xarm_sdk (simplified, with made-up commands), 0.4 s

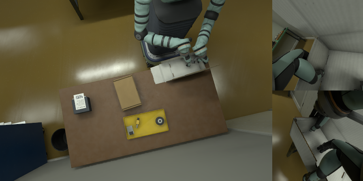R 395 -3 744, -21 -2 -98, 89 40 -20, 76, tips 13 -2 104, 18 86 105, 3 86 106. L 438 101 737, -7 -12 -99, -47 -87 14, 4, tips 14 -31 101, 17 -51 103, 4 -45 103. Base. Camera 706 -438 1975, -13 3 -99, 22 97 0
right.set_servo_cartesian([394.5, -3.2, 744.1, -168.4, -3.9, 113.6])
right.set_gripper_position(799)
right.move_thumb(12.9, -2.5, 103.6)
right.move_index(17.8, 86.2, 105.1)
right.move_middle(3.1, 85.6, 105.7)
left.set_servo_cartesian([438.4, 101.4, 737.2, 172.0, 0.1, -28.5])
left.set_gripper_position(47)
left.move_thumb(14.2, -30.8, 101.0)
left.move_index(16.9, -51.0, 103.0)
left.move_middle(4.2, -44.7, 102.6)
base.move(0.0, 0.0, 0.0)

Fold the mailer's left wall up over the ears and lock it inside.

right.set_servo_cartesian([391.9, -5.2, 733.8, -166.2, -4.7, 113.8])
right.set_gripper_position(777)
right.move_thumb(10.2, -2.5, 103.7)
right.move_middle(4.8, 82.3, 106.7)
left.set_servo_cartesian([439.1, 100.4, 739.4, 171.9, 0.0, -28.6])
left.set_gripper_position(0)
left.move_thumb(16.7, -56.2, 87.5)
left.move_index(16.0, -26.1, 91.8)
left.move_middle(4.7, -27.2, 95.7)
base.move(0.1, -0.1, 0.0)
